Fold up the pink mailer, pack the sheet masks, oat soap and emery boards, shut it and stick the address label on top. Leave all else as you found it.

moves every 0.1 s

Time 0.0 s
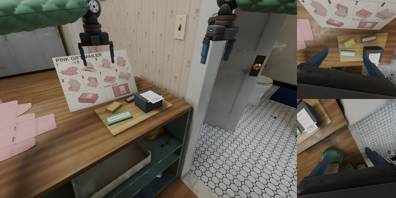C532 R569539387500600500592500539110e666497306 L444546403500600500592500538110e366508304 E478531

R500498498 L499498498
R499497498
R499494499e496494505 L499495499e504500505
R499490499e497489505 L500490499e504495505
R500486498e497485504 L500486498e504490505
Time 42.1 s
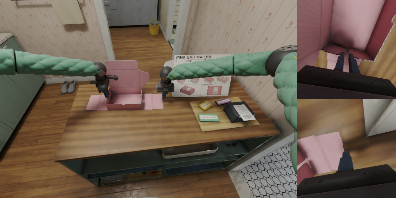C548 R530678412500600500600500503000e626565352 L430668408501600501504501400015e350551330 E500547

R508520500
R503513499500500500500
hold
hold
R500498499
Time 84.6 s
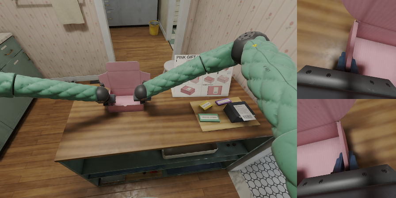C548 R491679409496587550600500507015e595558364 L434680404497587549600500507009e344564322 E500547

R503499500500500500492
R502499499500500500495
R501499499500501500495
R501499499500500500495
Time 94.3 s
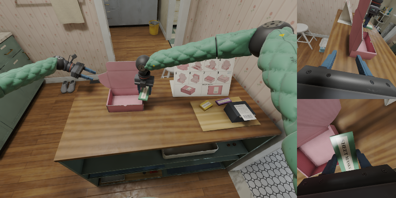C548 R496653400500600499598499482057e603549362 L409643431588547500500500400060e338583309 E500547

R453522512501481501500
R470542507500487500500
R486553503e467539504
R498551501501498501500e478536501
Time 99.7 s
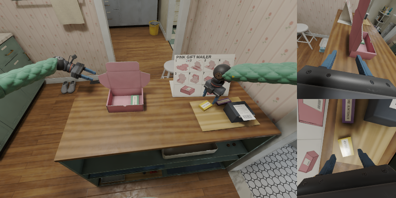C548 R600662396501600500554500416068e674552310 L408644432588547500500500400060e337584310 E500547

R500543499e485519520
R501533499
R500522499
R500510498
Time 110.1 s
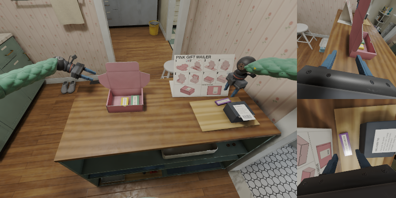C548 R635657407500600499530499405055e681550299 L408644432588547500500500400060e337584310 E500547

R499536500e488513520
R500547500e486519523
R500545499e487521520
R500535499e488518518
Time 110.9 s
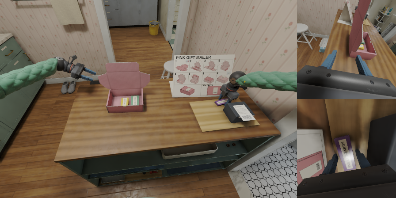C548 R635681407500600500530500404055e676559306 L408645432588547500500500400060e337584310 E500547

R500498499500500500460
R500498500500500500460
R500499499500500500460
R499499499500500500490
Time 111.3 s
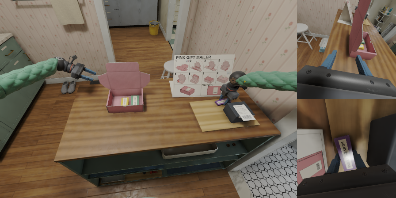C548 R635681407500600500530500404039e677559306 L408645432588547500500500400060e337584310 E500547

R500499499500500500490
R500499499500500500490
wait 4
R500484499
R500468499
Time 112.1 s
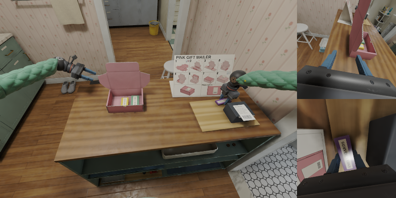C548 R635677407500600500530500404039e677558305 L408645432588547500500500400060e337584310 E500547

R499449499
R495443498500499500500e504482495
R477446498500496500500e498482503
R458462498500492500500e491489515
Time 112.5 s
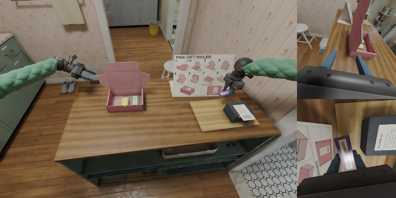C548 R628656407500600501533501406039e680550301 L408644432588548500500500400060e337584310 E500547

R443479498499489500500e484495526
R438493498499488500500e479499533
R435499498500487500500e476499536
R435499497500487500500e473500538
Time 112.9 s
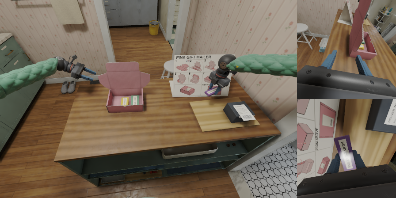C548 R607654406501600500547500412039e674548310 L408644432588547500500500400060e338584310 E500547

R434498496500486501500e472500537
R434498496500487501500e468502540
R436498497500487500500e466502539
R435497497500487500500e463501541
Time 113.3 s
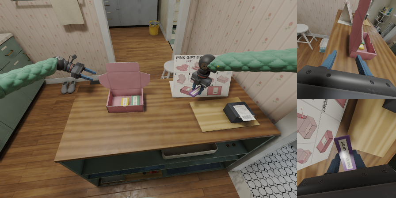C548 R576653405500600500565500424039e664546323 L408643432588547500500500400060e337583310 E500547

R437501496500487500500e461506539
R436496498500487501500e461503537
R437500497500487500500e458508537
R436497498501487500500e454504537
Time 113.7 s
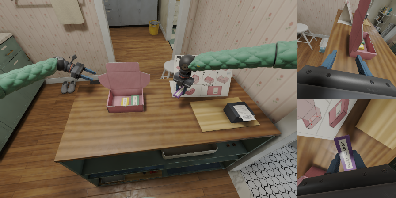C548 R553654404500600500576500436039e650548337 L408644432588547500500500400060e338584310 E500547

R436500497500487501500e450506537
R435500496500487501500e450508534
R435496498500487501500e449507532
R437500497500487500500e447511530
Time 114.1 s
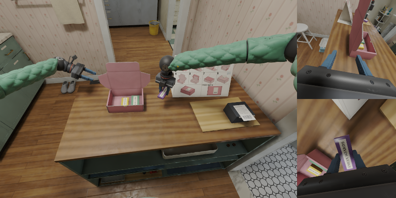C548 R527654403500600500587500451039e631548350 L408645431588547500500500400060e338584310 E500547

R436497499501487500500e445509528
R436499499501487500500e443510526
R437498500500487501500e441510524
R437498500500487501500e442510520
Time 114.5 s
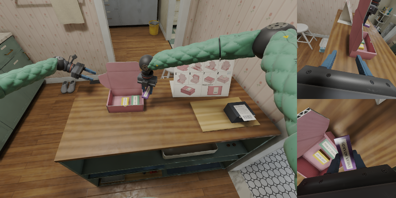C548 R497653403500600500596500470039e610550359 L409644431588547500500500400060e338584309 E500547

R437498500500487501500e440512518
R437498500501488500500e438513516 Le509505509
R437498500501488500500e436513513
R436499500501487500500e435515510
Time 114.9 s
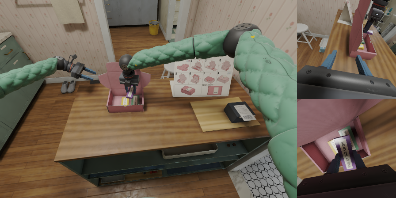C548 R474653403500600500599500486039e587552365 L409644431588547500500500400060e338584309 E500547

R436500501500487501500e434516507
R440505501500488501500
R454523500501490501500
R471542499501493500500
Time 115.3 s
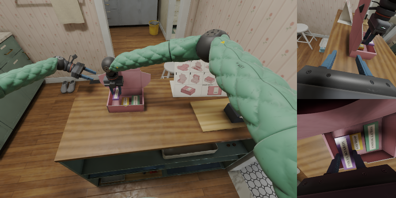C548 R448660403500600500600500504039e564558367 L409644431588547500500500400060e339584309 E500547

R487552499
R497551500
R502541499
R503528499
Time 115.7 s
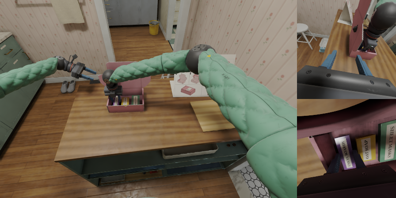C548 R445677403500600500600500506039e556571365 L410644431588547500500500400060e339583309 E500547

R502515499
R502504499500500501510
R501502499500500501508
hold
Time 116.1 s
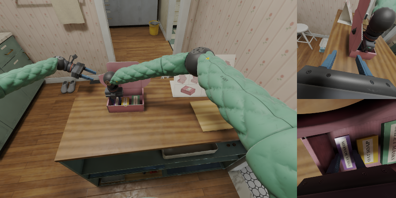C548 R446681404500600500600500506039e556573366 L409644432588547500500500400060e339584310 E500547

hold
hold
hold
hold
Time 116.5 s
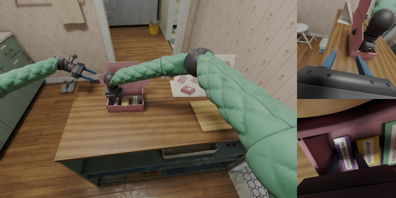C548 R446682404500600500600500506047e556574365 L409644431588547500500500400060e339584309 E500547

hold
hold
hold
R502498499
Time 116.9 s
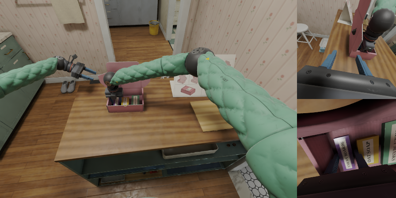C548 R446682403499600500600501506047e556574365 L409644431588547500500500400060e339583309 E500547

R503498500
hold
hold
hold
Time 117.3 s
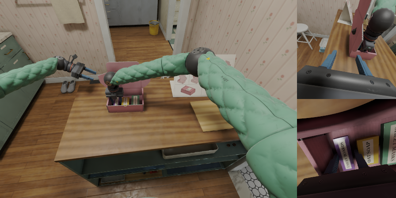C548 R446682404499600500600501506047e557573365 L409644431588547500500500400060e339584309 E500547

R501472499 L526499503500501500500
R503447498501500500500 L547499506500501499500e524510525
R511435498503500500500 L542498504
R522444495506500500500 L517497501
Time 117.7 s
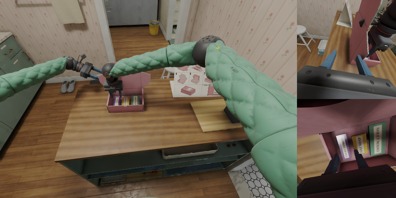C548 R449663403499600503600501506047e562563366 L422645433588547499499500400060e343585313 E500547

R539465493511500500500e536467501
R554486491516500500477
R563499490518500501500
R563501490518500501500
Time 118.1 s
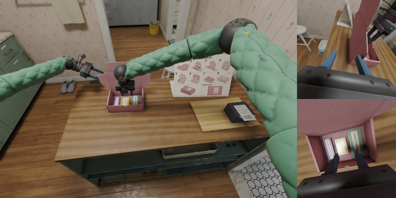C548 R471657400498597526600501506037e582549366 L422644433589546499499500400060e343585314 E500547

R559502491517500501500
R552501492516500501500
R542501492512500500500
R530500494509500500500
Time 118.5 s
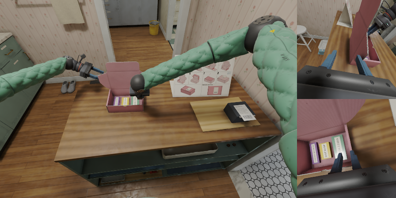C548 R489658397496590544600501506024e600545362 L421644433589547499499500400060e342585314 E500547

R515499497
R506499498 L501499499
hold
R501499499
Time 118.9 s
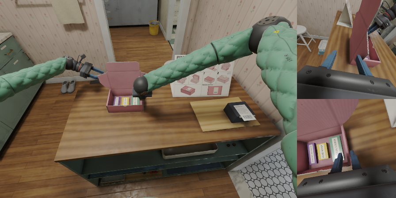C548 R492658397496588547600501506024e603546362 L422644434589546499499500400060e342585314 E500547

hold
hold
R502499499 L501497498
hold
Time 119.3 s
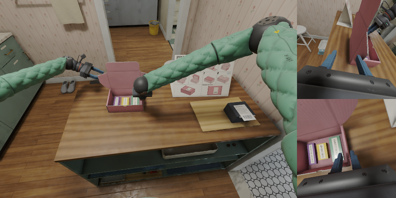C548 R492658397497588547600501506024e603546362 L422644433589546499499500400060e342585314 E500547

hold
hold
R500514508
R500529517
R500538520500501499500
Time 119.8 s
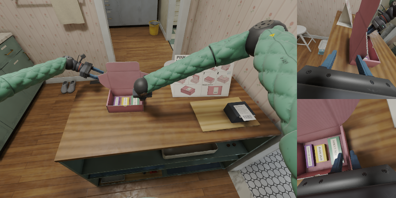C548 R492664401497588547600500506024e602550362 L422644434589546499499500400060e342585314 E500547

R499535520e480526505
R499528515501500500500
R500517511501500500476
R501507504 L502497498
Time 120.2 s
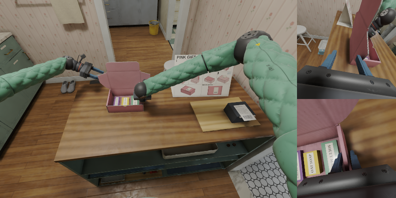C548 R492677408498588547600499505024e597557363 L422644433589546499499500400060e342585313 E500547

hold
hold
L501499498
L501499494500501501500
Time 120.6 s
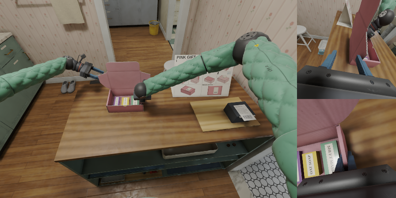C548 R491677408498588547600500505009e597558363 L422644433589546499499500400060e342585314 E500547

L501498490
L502497486501501500500
L503498484
L506499482
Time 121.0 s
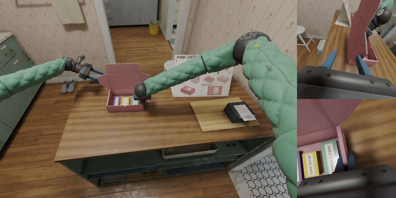C548 R491677408498588547600500506009e597558363 L422644429588547499498501400060e339585310 E500547

L510498481e499501498
R501499499 L515498482e500500500
L519497483
L523498485
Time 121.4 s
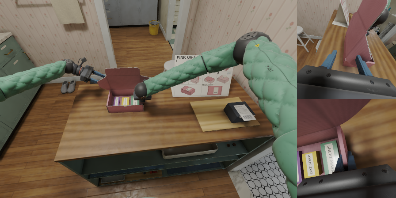C548 R492677408497588547600500506009e598558363 L426644423588547499498501400060e336584307 E500547

L525499487
L527499491
L527498496
L526498503e515504518
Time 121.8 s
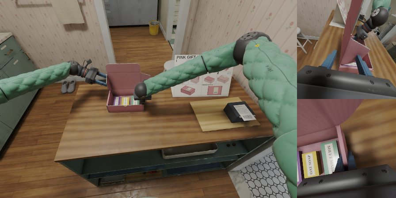C548 R492677408498588547600500505009e597558363 L436644419588547498498501400060e337585307 E500547

L524498508500499500460
L519498508500499500460
L513498504500500500460
L507498502500500500461
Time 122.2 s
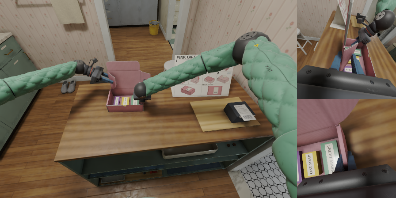C548 R491677408498588547600499505009e596558363 L444644421588547498498500400021e340585311 E500547

R500499498500499500515 L505498501
hold
hold
hold
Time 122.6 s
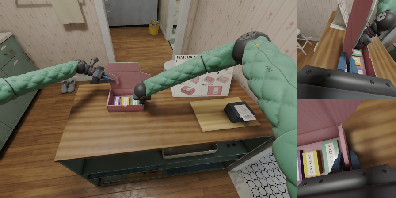C548 R491677408498588547600499505024e596558363 L445644422588547498498500400007e341586312 E500547

R501494497
R502476487498500500500
R503456478496500501500
R511445478492499505500
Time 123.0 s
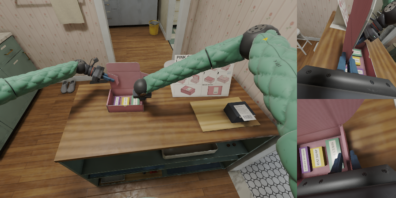C548 R492666402497590544600501506024e600552362 L445644422588547498498500400007e341585312 E500547

R522448486489498510500
R535459502485498516500
R542471515483497521500
R543477527483496524500
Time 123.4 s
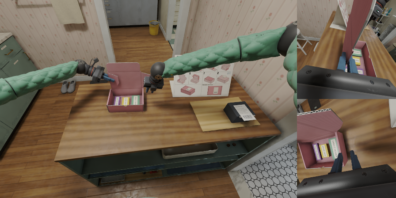C548 R505651405474594524597525507024e624544354 L445644422588547498498500400007e341586313 E500547

R538477533484496525476
R522480542486496524500
R504483549488495522500
R483488545490495519500
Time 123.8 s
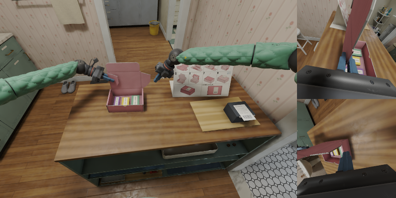C548 R512644420448585505585552505000e637556346 L444644422588547499498500400007e340586312 E500547

R467491533492495515500e467542516
R472494511496497509500e474523513
R487496495e489511505
R493497483
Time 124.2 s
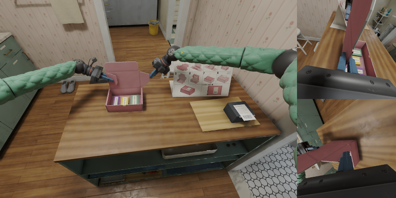C548 R504642428437577496577563505000e632565348 L443644422589546499498500400007e340585311 E500547

R492498478
R488499477
R487500477
R482499478
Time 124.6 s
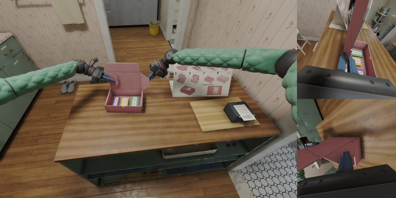C548 R499641419436577497577564505000e633564348 L444644422588547497497500400007e340586312 E500547

R478499480
R475499484e482503510
R476500487e480503511 L502499498501499500500
R485502487e485504508 L503499495505499501500
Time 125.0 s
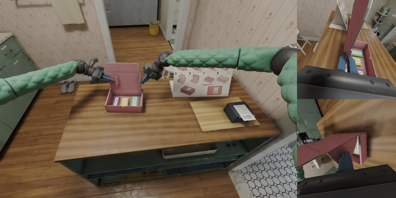C548 R490642413436577497577564505000e629563350 L444644421588547498497501400007e341586312 E500547

R495504486 L503499492511498501500
R501509483 L504501486519498501500
R502514479 L504503481526498502500
R502519479 L503505479530499502500e486512474
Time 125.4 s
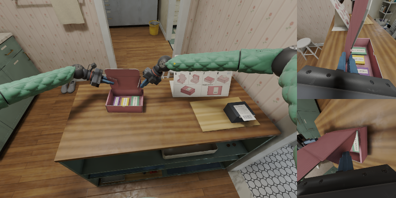C548 R490646407436577497577564505000e630563350 L445645416588547513498530405007e335588304 E500547

R501522480 L503508479532499502500e487514473
R501524483 L503511480531500502500
R502523485500500499500 L503512481531500502500
R512500487500500493500e496484504 L503513484529500502500
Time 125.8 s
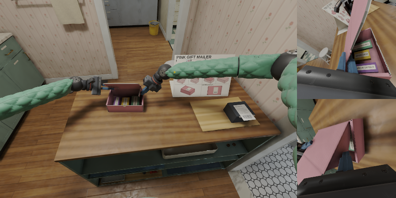C548 R490655400437578497577563504000e631567349 L445649409586539532497568427007e329594291 E500547

R522471488501500485500e498454505 L503513486526500501500
R520451487501500479500e490435508 L502510489519500501500e505523490
R510452481501500477500e477435512 L501506493512500501500e506525490
R490458477501500477500 L500503497506500501500
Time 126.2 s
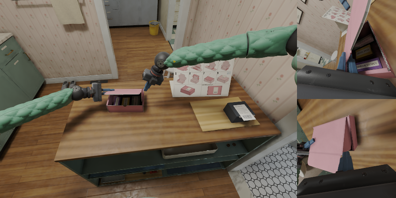C548 R496638395461592498592539505000e628543351 L445653406586531541496583445007e328603282 E500547

R472468475501500478500
R459476474501500480500
R454481477501500482500e423467522
R452489483501500485500e422479519
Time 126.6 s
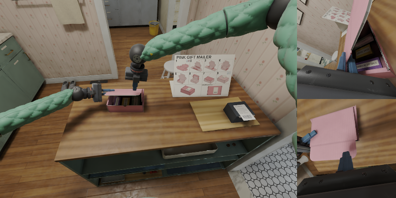C548 R479629385486599500599514506000e604524359 L446654406586531541496584445007e329605281 E500547

R448498489500500487500e421491517
R447506494500500490500e422505515
R449509498501500492500e429511511
R467506499e454510506
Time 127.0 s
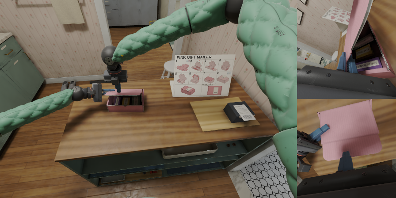C548 R460632384499600500600501506000e574522365 L446654406586531541496584445007e330605282 E500547

R487502498
R501498499
hold
R502498499500500500500
